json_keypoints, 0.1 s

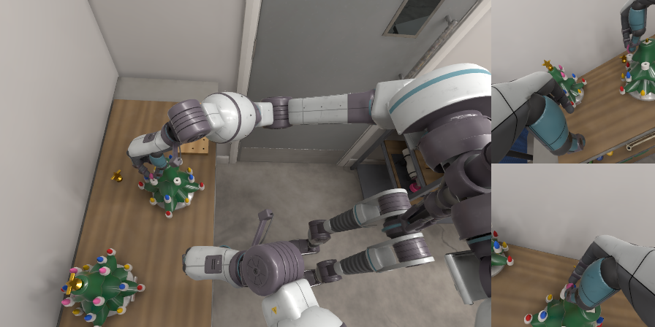R 773 -192 235, 6 19 -98, 94 -34 -1, 1, tips 22 42 153, 24 71 155, 9 55 79. L 621 83 275, 0 -7 -100, -100 9 0, 30, tips 22 -23 153, 22 -93 155, 9 -54 93. Base. Camera 614 178 995, -14 -44 -88, -99 12 10
{"right": {"points": [766.0, -214.9, 352.5, 763.2, -188.2, 235.1, 782.7, -195.3, 234.8], "thumb": [21.8, 42.1, 153.0], "index": [24.1, 71.2, 155.4], "middle": [9.1, 55.3, 79.1]}, "left": {"points": [621.5, 91.2, 394.4, 596.4, 84.7, 274.6, 646.1, 80.4, 274.9], "thumb": [21.7, -23.1, 153.3], "index": [21.8, -92.7, 154.7], "middle": [8.8, -54.2, 92.7]}, "base": [0.0, 0.0, 0.000]}

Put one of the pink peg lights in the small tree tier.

{"right": {"points": [774.6, -217.3, 347.7, 764.8, -187.1, 231.6, 783.5, -193.9, 229.9], "thumb": [23.4, 49.5, 151.3], "index": [25.6, 62.9, 152.6], "middle": [9.0, 55.3, 79.7]}, "left": {"points": [621.6, 91.3, 394.3, 596.4, 84.8, 274.5, 646.4, 80.4, 274.8], "thumb": [21.6, -22.6, 153.3], "index": [21.7, -92.6, 154.7], "middle": [8.8, -54.3, 92.9]}, "base": [0.0, -0.1, 0.000]}
